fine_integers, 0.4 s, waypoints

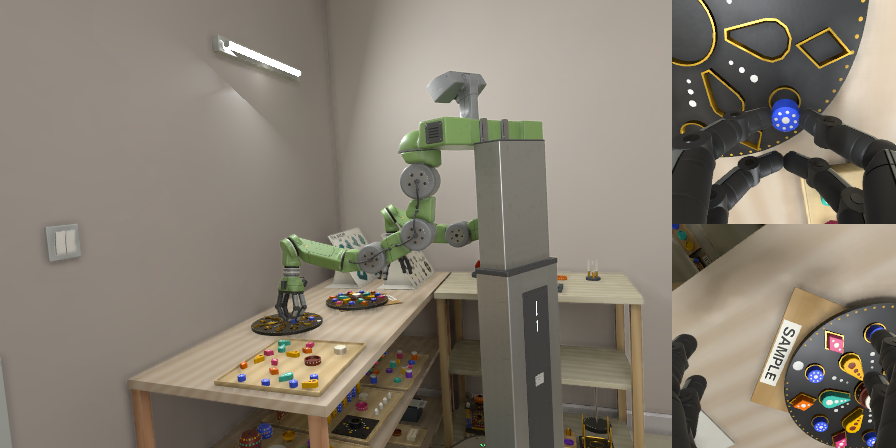R 495 -55 118, 0 0 -100, 0 100 0, 126, tips 18 -74 147, 18 74 147, -18 74 147, -18 -74 147. L 472 488 52, -6 17 -98, -94 -34 0, 17, tips 18 17 146, 18 -16 146, -18 -7 143, -18 7 143. Base. Camera -940 1307 497, 80 -60 -7, -60 -80 -7
49487,-5530,11841,-1,-31403,15,12610,1842,-7382,14668,1842,7364,14674,-1842,7364,14674,-1842,-7364,14674,47234,48810,5206,-24845,17404,2232,1680,1840,1720,14624,1842,-1559,14635,-1842,-697,14312,-1842,690,14310,0,0,0

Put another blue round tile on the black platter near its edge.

49492,-5587,11864,-3,-31412,-11,12610,1842,-7381,14668,1842,7362,14674,-1842,7362,14674,-1842,-7362,14674,47234,48810,4806,-24803,17365,2280,191,1840,839,14316,1842,-466,14241,-1842,-700,14215,-1842,592,14212,11,1,-2
